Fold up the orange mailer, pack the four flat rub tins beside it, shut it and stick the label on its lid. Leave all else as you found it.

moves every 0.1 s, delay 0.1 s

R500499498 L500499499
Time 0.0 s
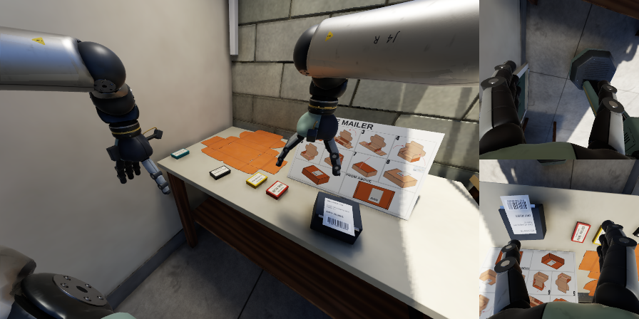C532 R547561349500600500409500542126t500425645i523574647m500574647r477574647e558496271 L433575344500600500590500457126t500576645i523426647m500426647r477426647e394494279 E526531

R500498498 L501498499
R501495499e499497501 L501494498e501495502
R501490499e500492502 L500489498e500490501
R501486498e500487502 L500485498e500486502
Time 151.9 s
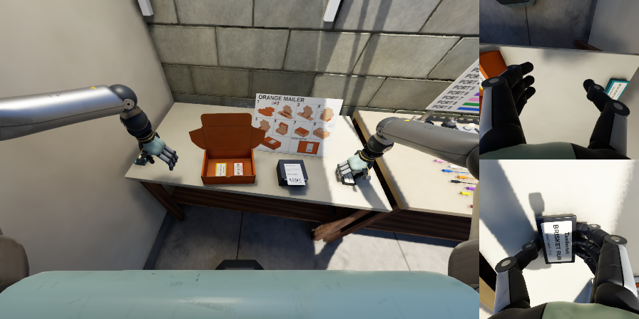C553 R633669361500600500401500513051t500464645i523533647m500533647r477533647e625559296 L415642360500600500401500516081t500550645i523452647m500451647r477451647e380544299 E500552

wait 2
R499486499
R499473499t500511498
R499461499
R497454499
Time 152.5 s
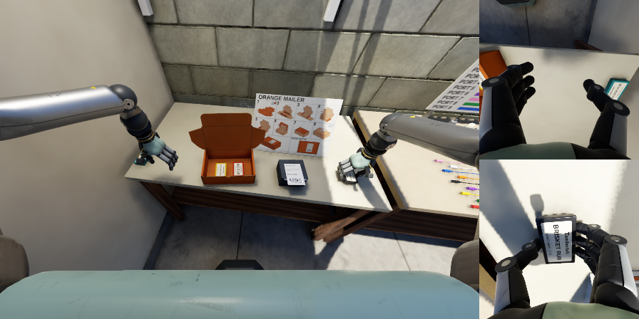C553 R633663361500600500401500513051t500464645i523533647m500533647r477533647e626556294 L415642359500600500401500516081t500550645i523452647m500451647r477451647e380544299 E500552

R488453500500499500500
R475458501e500479499
R459474502499499500500e494484506
R446488503499498499500
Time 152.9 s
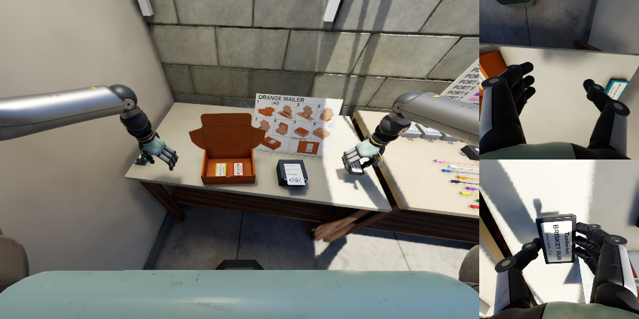C553 R628645362499600501401499512051t500464645i523533647m500533647r477533647e629547291 L415642360500600500401500516081t500550645i523452647m500451647r477451647e380544299 E500552

R442497503499498499500
R440498504500498500500
R441500503500498501500
R441499503500498501500
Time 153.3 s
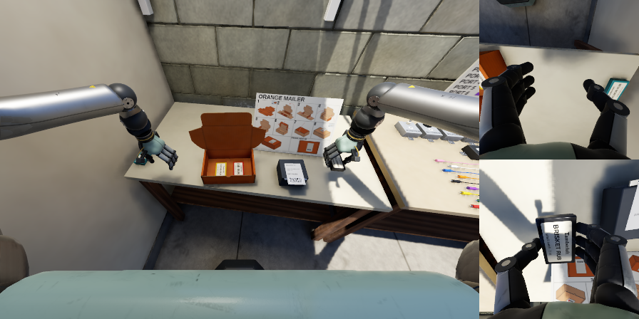C553 R603641363501600500400501509051t500464645i523533647m500533647r477533647e624544297 L415642360500600500401500516081t500550645i523452647m500451647r477451647e381543299 E500552

R441499503500498500500e474499525
R440499503500498500500e469490526
R440500503500497501500e466492526
R442499503e466499524
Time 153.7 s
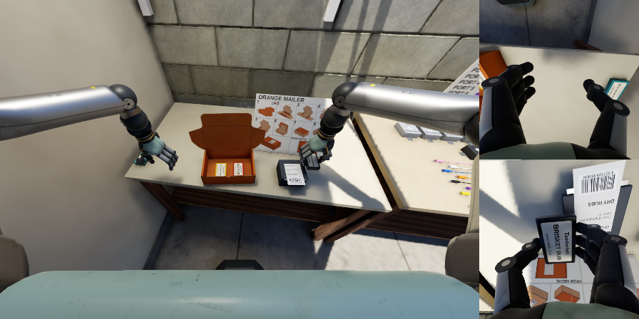C553 R577642365500600500400500506051t500464645i523533647m500533647r477533647e613543307 L415642360500600500401500516081t500550645i523452647m500451647r477451647e380544299 E500552

R441499503501498501500e464502523
R443499503501498500500e461503522
R442499503500498500500e458504521
R441499504500498501500e452501520
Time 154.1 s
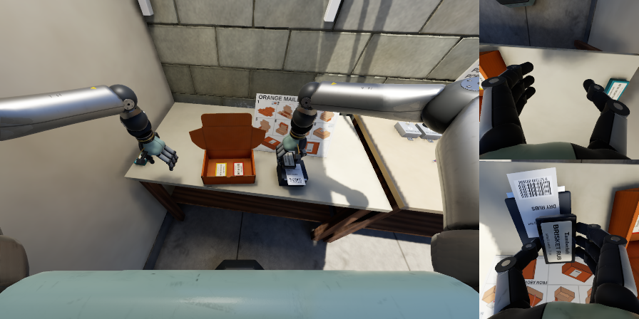C553 R551642366500600500400500503051t500464645i523533647m500533647r477533647e599543316 L415642359500600500401500516081t500550645i523452647m500451647r477451647e381544299 E500552

R442499503500498501500e448494517
R443498503501498500500
R446499503501498500500
R452500502500498501500
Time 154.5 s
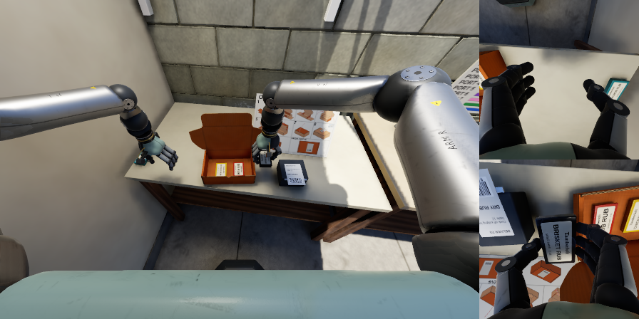C553 R525642368500600500400500500051t500464645i523533647m500533647r477533647e577542323 L416642359500600500401500516081t500550645i523452647m500451647r477451647e381544299 E500552

R459499502500498501500
R467499502
R469499501501499500500
R472499500
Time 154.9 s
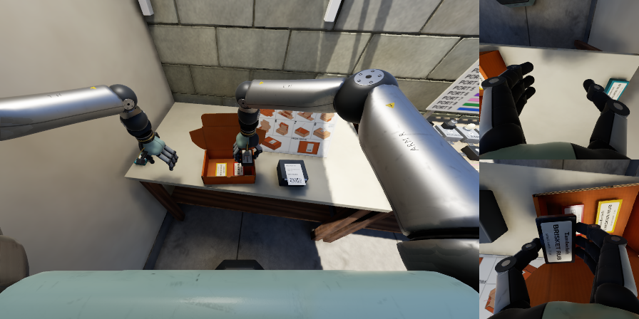C553 R506642369500600500400500497051t500464645i523533647m500533647r477533647e560544325 L416642359500600500401500516081t500550645i523452647m500451647r477451647e381544299 E500552

R483499500
hold
R502498499500499501500
hold
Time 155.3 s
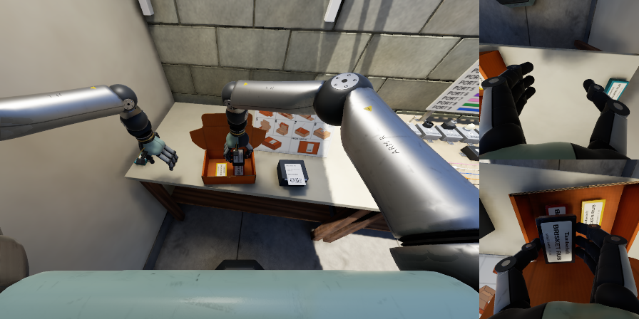C553 R498642370500600500400500497051t500464645i523533647m500533647r477533647e553546325 L416642359500600500401500516081t500550645i523452647m500451647r477451647e382544299 E500552

R502499499500500500500
R501499498
R500502498
R501517498e494510500
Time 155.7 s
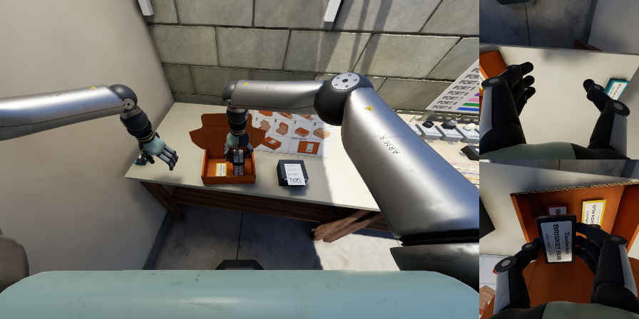C553 R498642370500600500400500496051t500464645i523533647m500533647r477533647e552546325 L416642359500600500401500516081t500550645i523452647m500451647r477451647e381544299 E500552

R502534498e491518501
R502541497e491526499
R501538498e490528499
R501527498e491521499
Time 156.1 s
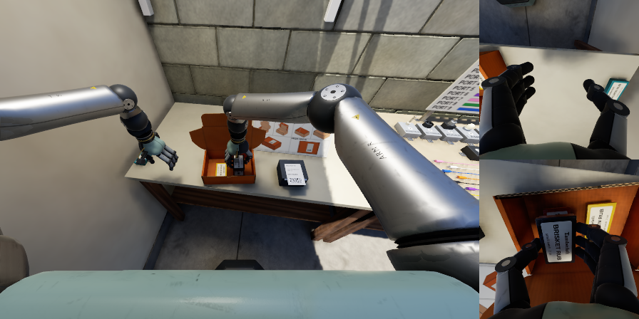C553 R498655369500600500400500496051t500464645i523533647m500533647r477533647e550552325 L416642359500600500401500516081t500550645i523452647m500451647r477451647e381544299 E500552

R501513498e494510499
R501505498
R501501499
R502500499
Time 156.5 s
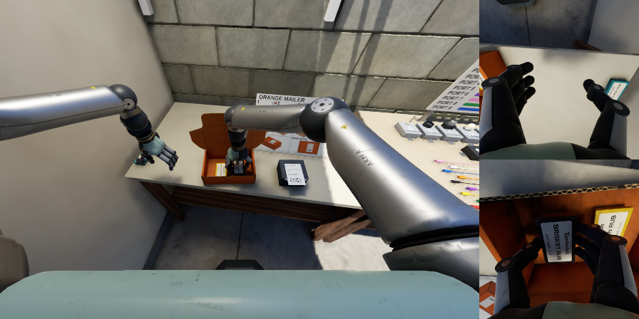C553 R498663369500600500400500496051t500464645i523533647m500533647r477533647e548558325 L416642359500600500401500516081t500550645i523452647m500451647r477451647e381544299 E500552

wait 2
Rt500509498i500495499m500496499r500496499
R501499499t500503500i500498500m500499500r500499500
Rt500499500i500501500m500501500r500501500
R501498498
Rt500499500i500501500m500501500r500501500
Rt500499500i500501500m500501500r500501500
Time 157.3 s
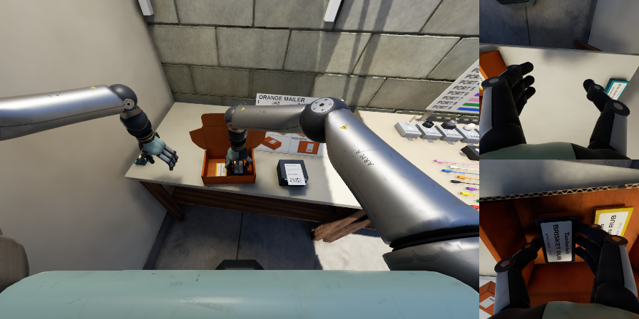C553 R498663369500600500400500496054t500462645i523534647m500534647r477534647e549558325 L416642359500600500401500516081t500550645i523452647m500451647r477451647e381544299 E500552

R501498499t500497500i500503500m500503500r500503500
R501495499t500493500i500507500m500507500r500507500
R501479499t500491500i500510500m500510500r500510500
R502462499i500509500m500509500r500509500
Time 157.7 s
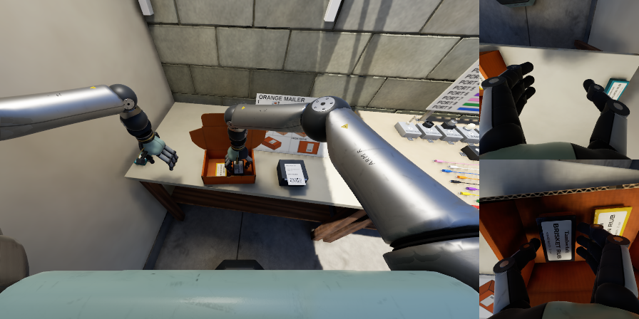C553 R498661369500600500400500496062t500458645i523538647m500538647r477538647e549557325 L416642359500600500401500516081t500550645i523452647m500451647r477451647e381544299 E500552

R506454498498504503500r500506500
R510457496495509507500
R518466495492517513500
R525477493489523518500
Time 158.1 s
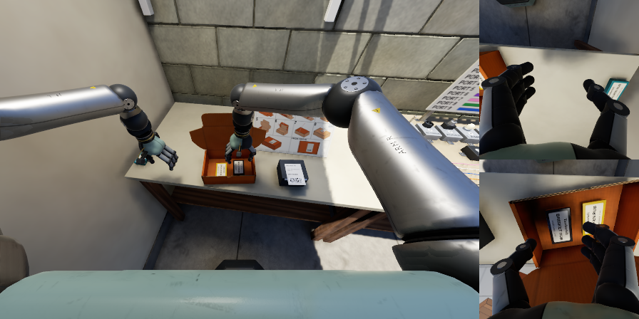C553 R501642369492600496400492506075t500453645i523545647m500545647r477545647e558547326 L416642359500600500401500516081t500550645i523452647m500451647r477451647e381544299 E500552

R528484492487526521500
R528487492487526521500e565518485
R526488492487526521500e561521480
R524487493487526521500e557524475
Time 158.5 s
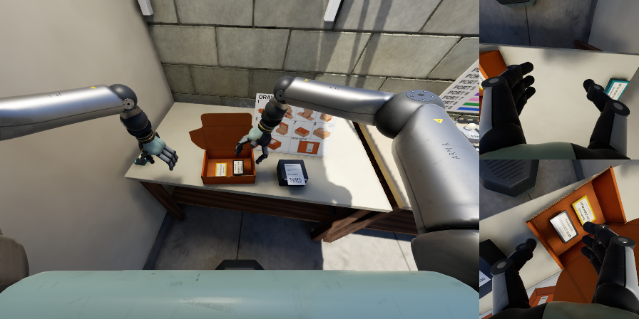C553 R511635366459590487417469547075t500453645i523545647m500545647r477546647e587552321 L416642359500600500401500516081t500550645i523452647m500451647r477451647e381544299 E500552

R523486495487526521500
R522485497487526521500
R521482500487526521500
R520482501487526521500
